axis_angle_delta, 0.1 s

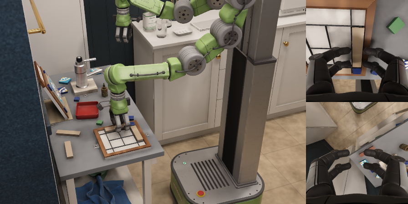R 421 -322 175, 0 0 -100, 47 88 0, 30, tips 18 -23 130, 18 23 131, -18 23 131, -18 -23 131. L 564 186 19, 0 0 -100, 8 -100 0, 30, tips 18 23 130, 18 -23 130, -18 -23 131, -18 23 131. Base. Camera 812 1578 1049, -23 -81 -54, -96 28 -1

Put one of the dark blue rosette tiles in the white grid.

right gripper: 2.9; thumb: 0.0 0.0 0.0; index: 0.0 0.1 0.0; middle: 0.0 0.1 0.0; ring: 0.0 -0.1 0.0
left position: 0.0 0.0 0.3; gripper: 3.0; thumb: 0.0 0.1 0.0; index: 0.0 0.0 0.0; middle: 0.0 0.0 0.0; ring: 0.0 0.0 0.0
